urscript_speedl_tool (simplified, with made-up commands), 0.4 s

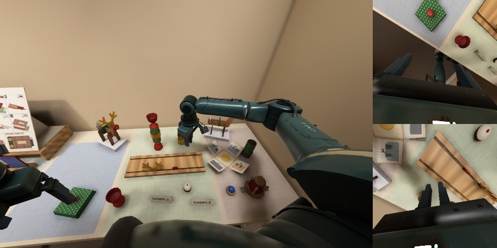R 11 453 417, 0 100 0, -53 0 -85, 17. L -351 342 100, 0 100 0, 92 0 40, 110. Base. Head -24 39. Camera 560, 0 63 78, 100 0 0

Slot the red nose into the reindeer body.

right: speedl(in_tool([-0.012, 0.116, 0.041, 0.01, 0.00, -0.70]), a=5)
right: rq_move(215)
left: speedl(in_tool([0.000, 0.000, 0.000, 0.00, 0.00, 0.00]), a=5)
left: rq_move(0)
set_base([0.000, 0.000, 0.000])
set_head([0.00, 0.00])
